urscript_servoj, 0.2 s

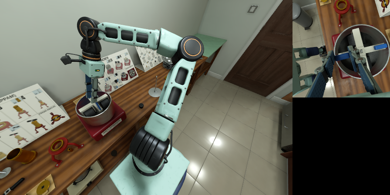R joints 80 61 114 113 144 -82 -48, 389 28 316, 0 41 -91, 100 0 0, 37. Torso joints 339. Base. Camera -26 78 673, 45 -48 -75, -73 -68 0
servoj([1.3890, 1.0560, 1.9909, 1.9657, 2.5207, -1.4272, -0.8409])
rq_move(187)
set_torso([0.339])
set_base([0.000, 0.000, 0.0000])

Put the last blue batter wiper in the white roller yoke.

servoj([1.3916, 1.0762, 1.9621, 2.0037, 2.4931, -1.3920, -0.8410])
rq_move(207)
